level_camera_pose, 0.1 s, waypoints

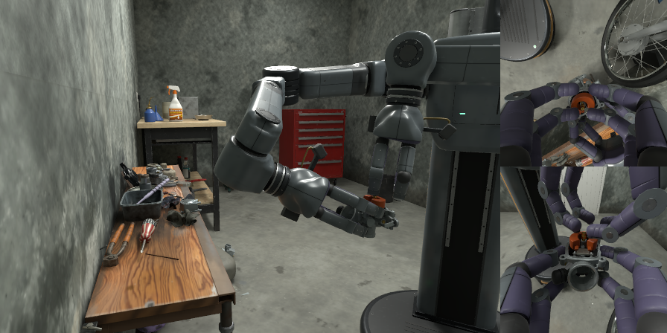R 218 217 615, 89 44 14, 19 -8 -98, 53, tips 23 -36 175, 22 36 175, -22 11 174, -22 -16 174. L 260 178 613, -12 99 -3, -40 -8 -91, 13, tips 22 16 156, 22 -16 156, -22 -15 156, -22 15 156. Camera 337, 0 18 98, 100 0 0
R554554404589544514519492402053t500500500i500500500m500500500r500500500 L565544403488599497460492409013t500500500i500500500m500500500r500500500

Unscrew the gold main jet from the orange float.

R554554404589544514520493402038t499525492i506468489m506487495r501507498 L565544402488599497440490420013i500500501
